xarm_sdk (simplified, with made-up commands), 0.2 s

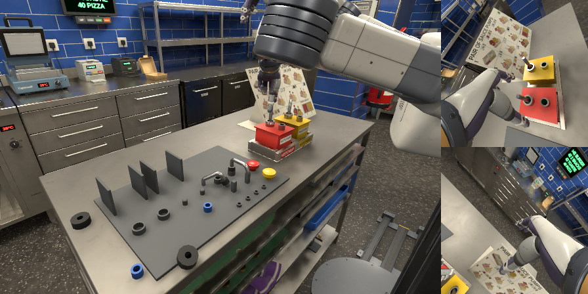R 623 -125 445, 0 0 -100, 100 0 0, 96, tips 15 -12 123, 21 106 124, 4 106 125, -13 107 122, -28 104 102. L 492 15 185, 2 -2 -100, -27 96 -2, 96, tips 15 12 123, 24 -105 125, 6 -106 125, -10 -41 66, -21 -39 60. Base. Camera 233 792 421, 46 -77 -45, -86 -51 0
right.set_servo_cartesian([622.7, -124.9, 445.0, -180.0, 0.0, 90.0])
right.set_gripper_position(850)
right.move_thumb(14.9, -12.0, 123.1)
right.move_index(21.1, 105.6, 124.2)
right.move_middle(3.9, 106.3, 125.3)
right.move_ring(-12.5, 106.7, 121.6)
right.move_little(-28.1, 104.4, 102.2)
left.set_servo_cartesian([491.7, 15.0, 185.4, -178.7, 0.7, -164.4])
left.set_gripper_position(850)
left.move_thumb(14.8, 11.9, 122.9)
left.move_index(23.6, -104.5, 124.7)
left.move_middle(6.0, -106.4, 125.4)
left.move_ring(-9.6, -40.6, 66.3)
left.move_little(-21.4, -38.7, 60.0)
base.move(0.0, 0.0, 0.0)

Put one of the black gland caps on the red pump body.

left.set_servo_cartesian([491.1, 16.9, 208.4, -178.7, 0.7, -164.9])
left.move_thumb(14.8, 12.1, 122.9)
left.move_index(23.8, -106.2, 124.5)
left.move_middle(6.2, -106.2, 125.4)
left.move_little(-21.2, -38.6, 60.0)
